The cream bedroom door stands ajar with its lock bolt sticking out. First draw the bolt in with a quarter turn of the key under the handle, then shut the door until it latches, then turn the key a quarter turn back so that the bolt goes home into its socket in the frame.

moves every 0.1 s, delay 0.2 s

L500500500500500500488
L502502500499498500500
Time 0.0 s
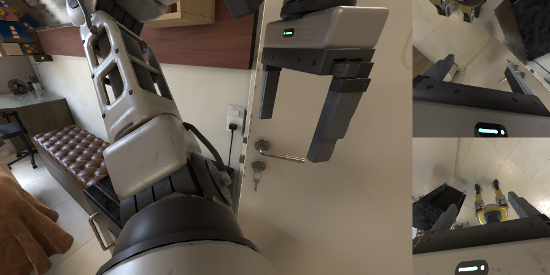C529 R573513247500600500518500402110e556477179 L526527304500600500482500598110e461489331

L506505499498495499482e504503505
L513511498495489498500e507503507
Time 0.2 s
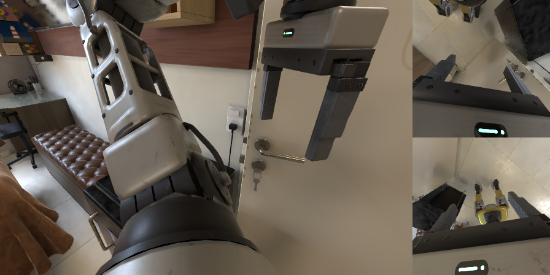C529 R573513247500600500518500402110e556477179 L526527304500600500482500598098e461489331

L521517498492483497489e507501505
L527523498489477496500
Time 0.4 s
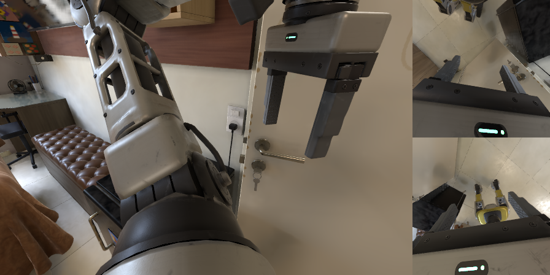C529 R573513246500600500518500402110e556477179 L528529304501600498477502597087e462490332

L532527498487473495488
L535528499486471494500
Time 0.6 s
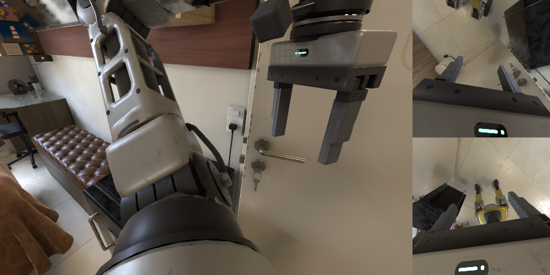C529 R573513247500600500518500402110e556477179 L533533303504600491463509593076e464490333

L536529501485471494489e506503506
L535530502485471493500e505503505
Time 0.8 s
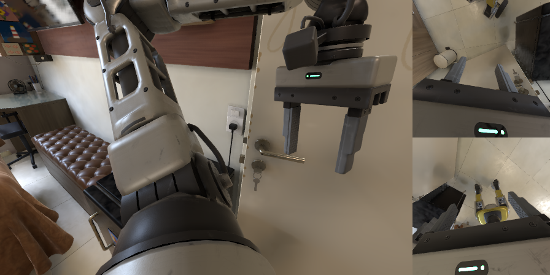C529 R573513246500600500518500402110e556477179 L540539303510598483446520582064e465490335

L535530504485471491495e504504505
L535529505485472490500
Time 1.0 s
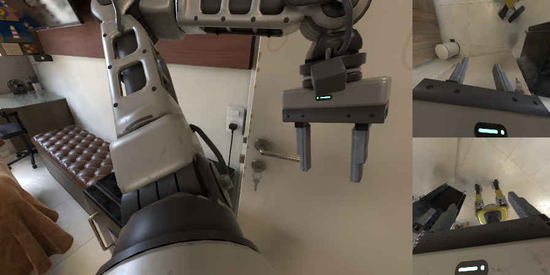C529 R573513246500600500518500402110e556477179 L547545303519595475431531565053e467491336

L534528507485473490500
L533528509486474489500
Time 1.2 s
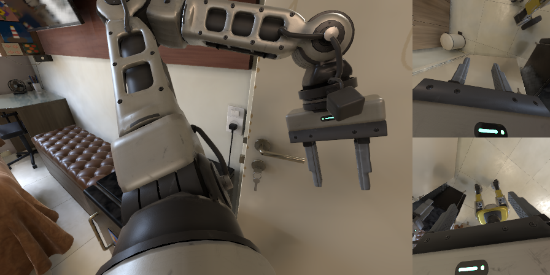C529 R573513247500600500518500402110e556477179 L555552304531590470421542545048e468492337

L531527510486474488500
L528526512486474487500
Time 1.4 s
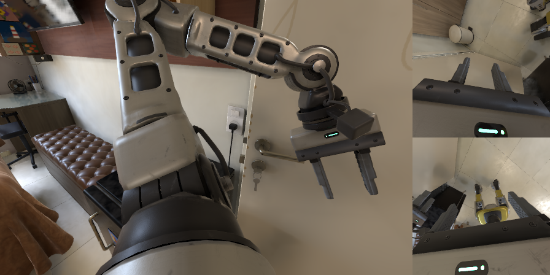C529 R573513246500600500518500402110e556477179 L562558306543584468418551524048e470493339

L525525513487474487500
L522524514487475486500
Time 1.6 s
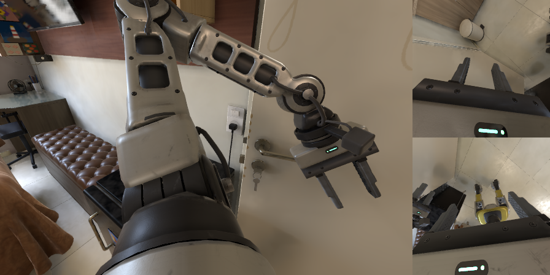C529 R573513246500600500518500402110e556477179 L568564308556577469420560503048e473493340

L519522515487475485500e539493501
L516521518486475484500e537508511
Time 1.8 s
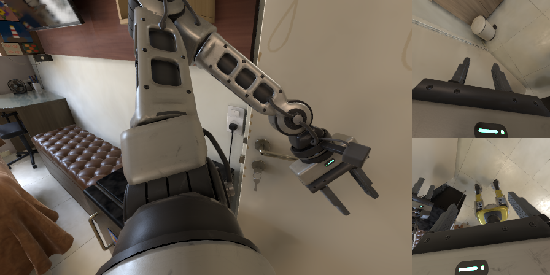C529 R573513246500600500518500402110e556477179 L574569311568568474427566482048e477490339

L512520521487474484500e530525520
L507518521487474484500
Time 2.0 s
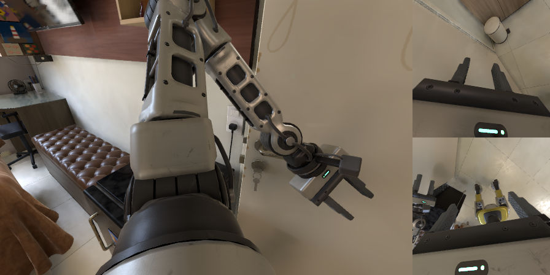C529 R573513247500600500518500402110e556477179 L577574314580557481440571463048e486489340

L502516522487473483500
L497514523487473482500
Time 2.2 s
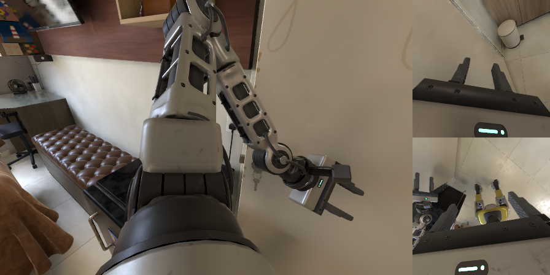C529 R573513246500600500518500402110e556477179 L580578318588546492457572446048e492493344

L491513524487472482500
L485511525488472482500
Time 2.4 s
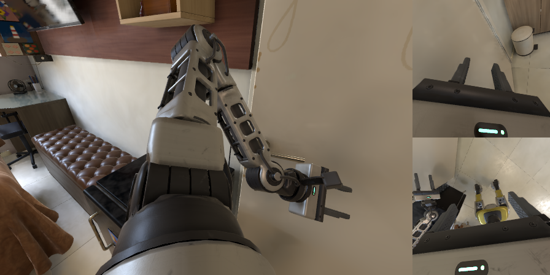C529 R573513246500600500518500402110e556477179 L580582323594534506478570432048e494505351

L480509526488472481500
L475507526489472481500
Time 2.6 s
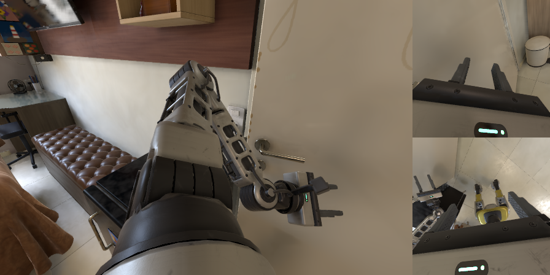C529 R573513246500600500518500402110e556477179 L577584328595523523502565424048e490521356

L470506525489472481500
L466505525489473481500
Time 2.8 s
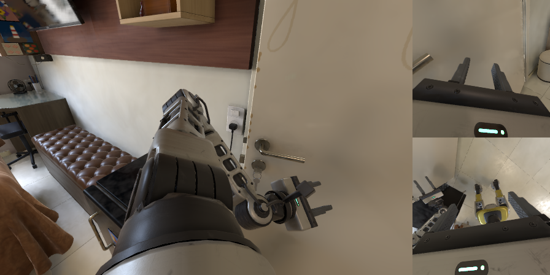C529 R573513246500600500518500402110e556477179 L573586334591513540527556422048e484537358

L462504526489473481500e479540484
L459503526490473481500
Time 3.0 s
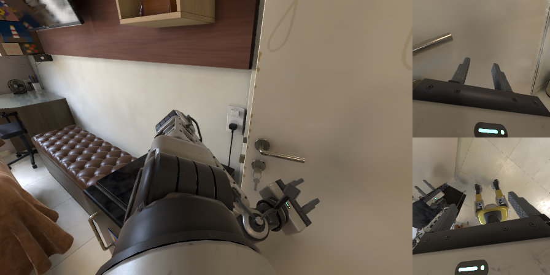C529 R573513246500600500518500402110e556477179 L566588339582505558550544425048e478550356

L456503526491474481500
L459503523492477483500e478520484
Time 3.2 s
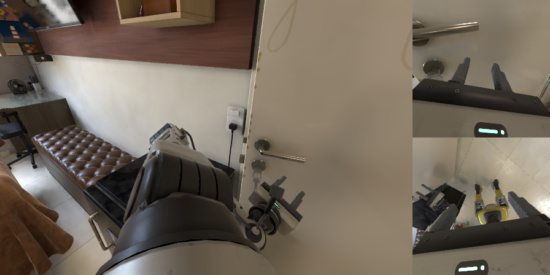C529 R573513247500600500518500402110e556477179 L557588344569500572569530434048e474559353

L466503520493482486500e473519480
L475502515495487489500e476515482
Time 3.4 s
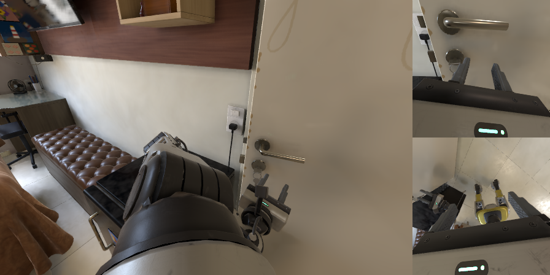C529 R573513246500600500518500402110e556477179 L548589350554496584583516447048e470564350

L484501509497492493500e484509488
L493501505499496497500e491505494
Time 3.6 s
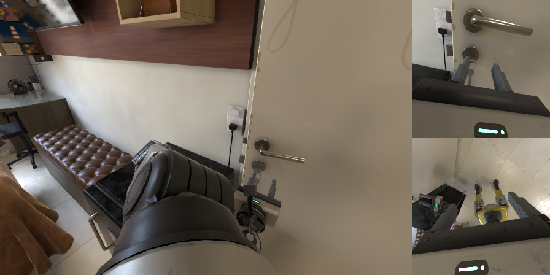C529 R573513246500600500518500402110e556477179 L541590354543496590590505457048e464568346

L498500502e497502497
hold
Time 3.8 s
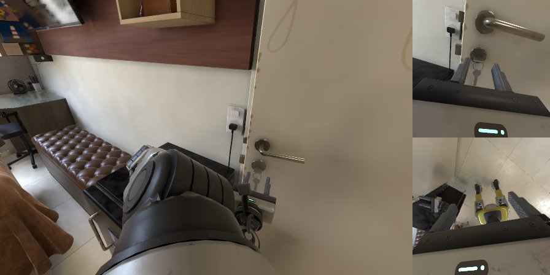C529 R573514246500600500518500402110e556477179 L538590355539496592592501461048e460570343

hold
L501500501
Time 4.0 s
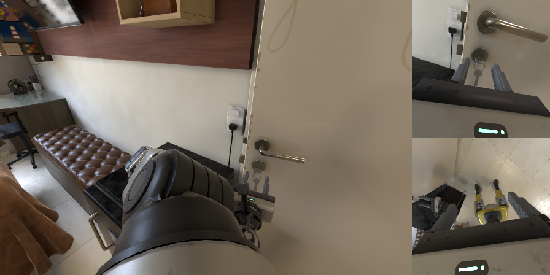C529 R573514247500600500518500402110e556477179 L538590355538495592593500462048e460570342

L503500506499499500500e497503497
L505499513498498500500e494505494
L506499519497497501500e497502498
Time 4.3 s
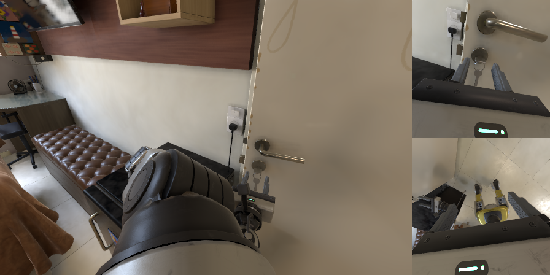C529 R573514246500600500518500402110e556477179 L538590356538495592592500462048e460570342

L507499521497497502500
L506499517498498501500
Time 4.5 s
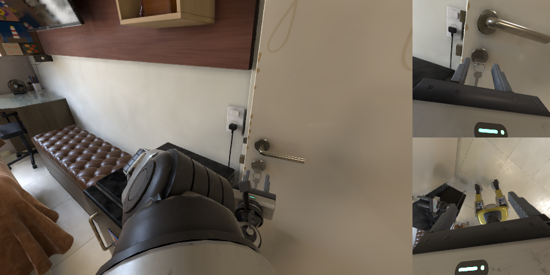C529 R573514246500600500518500402110e556477179 L539590358537496593593500463048e459572341

L504499510
L502500504
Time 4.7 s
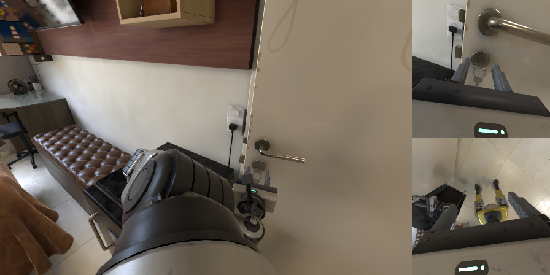C529 R573513246500600500518500402110e556477179 L541590363534499594594500466048e459571341

hold
hold
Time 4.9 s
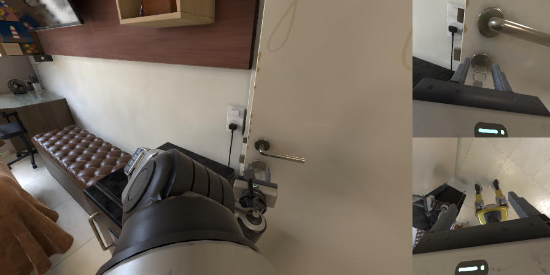C529 R573513246500600500518500402110e556477179 L541589365534500594594500466048e459570342

L499500500500500500460
L499500500500500500460
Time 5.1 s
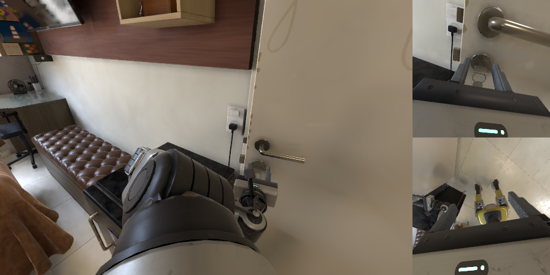C529 R573513246500600500518500402110e556477179 L542589366534500594594500466048e460570342

L500500500500500500461
hold
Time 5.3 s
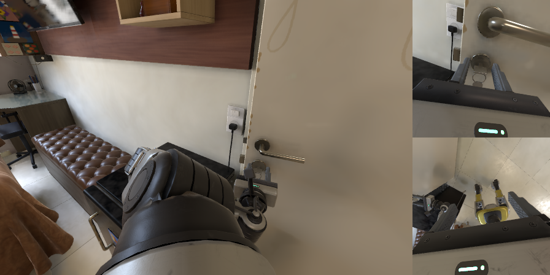C529 R573513246500600500518500402110e556477179 L542589366534500594594500466039e459570342

hold
hold
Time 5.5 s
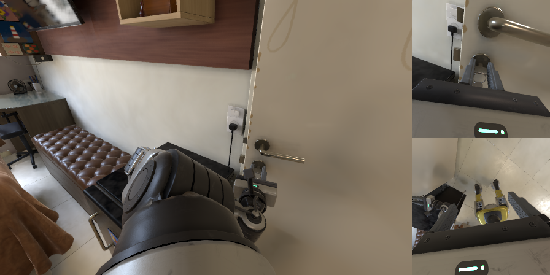C529 R573513246500600500518500402110e556477179 L542589366534500594594500466026e459570342

L500500500502500506500
L501500500505500514500
L501500500509500526500
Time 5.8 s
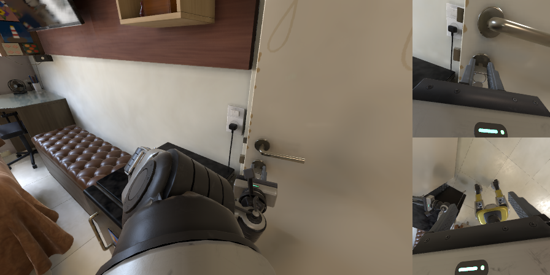C529 R573513246500600500518500402110e556477179 L542589366534500594594500466026e459570342

L502501499513500537500e508494507
L502501499515500543500e506497504
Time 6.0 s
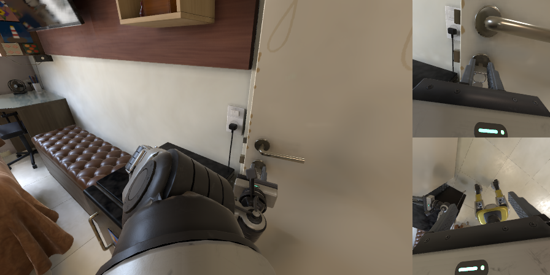C529 R573513246500600500518500402110e556477179 L542589366534500594594510466026e460569343

L502501499516500544500e504501501
L502502500516500544500e502503499
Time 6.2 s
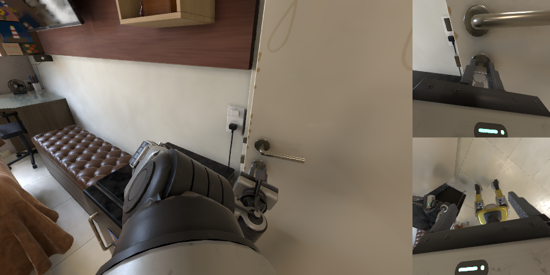C529 R573513247500600500518500402110e556477179 L542590365534500594587537469026e462567345

L502502500516500544500
L501502499516499543500
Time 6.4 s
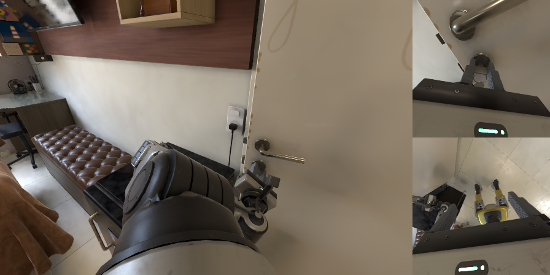C529 R573513246500600500518500402110e556477179 L542590365534500594570566475026e463567345

L501502500515500541500
L501502500512500532500
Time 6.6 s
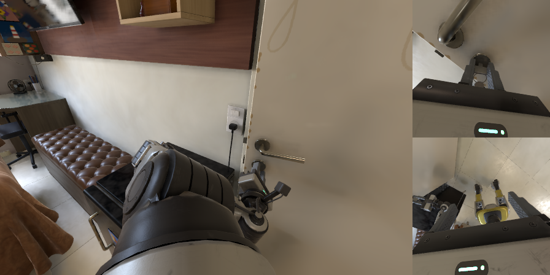C529 R573513246500600500518500402110e556477179 L543590365534500594545588484026e464567346

L501501501507500520500
L501501500503500510500
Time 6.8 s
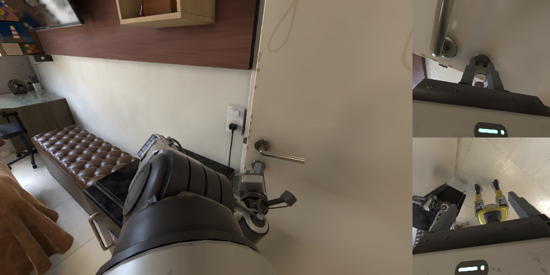C529 R573513246500600500518500402110e556477179 L543590365534500594516598494026e467563349

hold
hold
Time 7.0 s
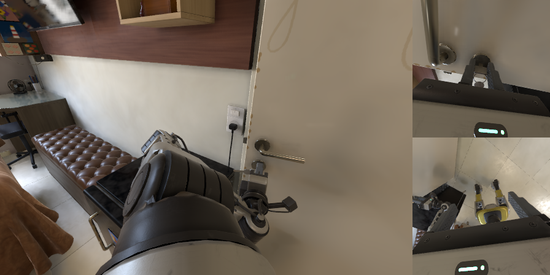C529 R573513246500600500518500402110e556477179 L543591365534500594500600500026e469562350

hold
L502501505
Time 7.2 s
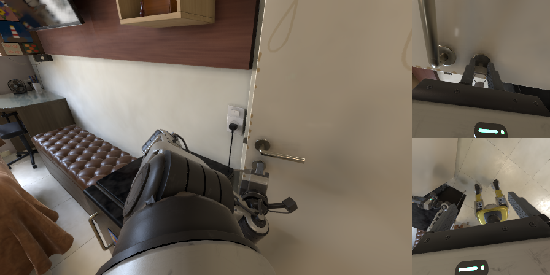C529 R573513246500600500518500402110e556477179 L543591365534500594499600500026e469562350

L505501512501502502500
L509501523501503502500
L512500532501504502500e509470511
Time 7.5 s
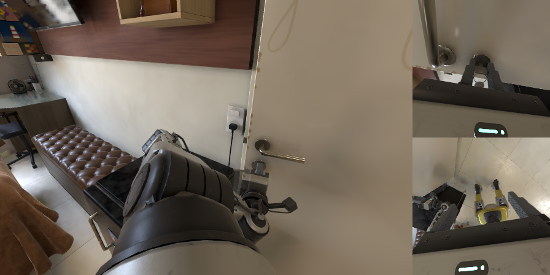C529 R573513246500600500518500402110e556477179 L543591366534500594499600500026e469561350

L516501537501505502500e506472509
L517501538501506502500e494488501
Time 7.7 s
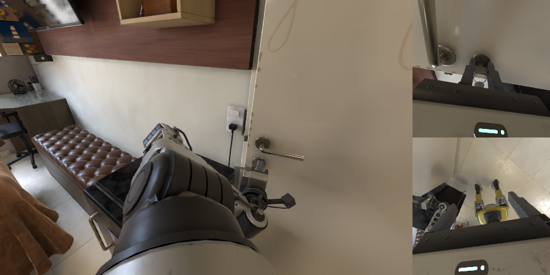C529 R573513247500600500518500402110e556477179 L545591370536500593499600500026e471557352

L517500537501506501500e488502496
L517500536501505501500e490506496
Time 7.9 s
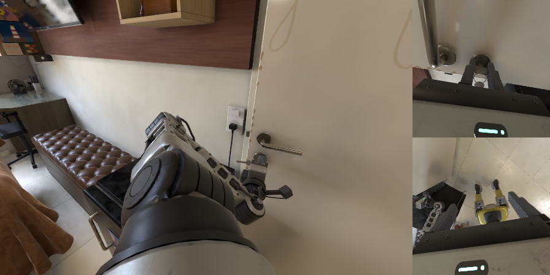C529 R573513246500600500518500402110e556477179 L548591378540500592499600500026e472550354

L517500534501505501500e498503499
L517500531501505501500e506499502
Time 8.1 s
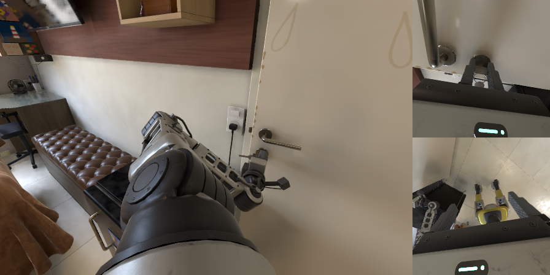C529 R573513246500600500518500402110e556477179 L552591386544500590499600501026e469551353

L515500527501504501500
L514500524501504501500
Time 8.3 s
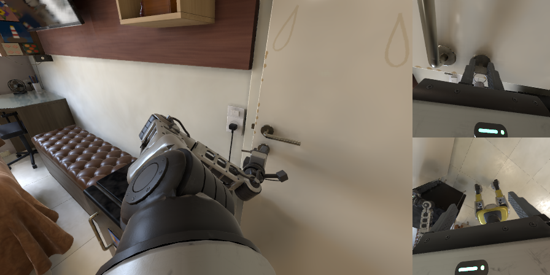C529 R573513246500600500518500402110e556477179 L555591394548500588499600501026e468552353

L512500521501503501500
L511500518501503501500
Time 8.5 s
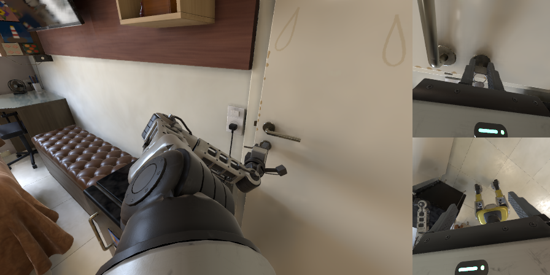C529 R573514247500600500518500402110e556477179 L559591400551500586499600501026e470551353

L510500515e513493504
L510500515501502501500e513493504
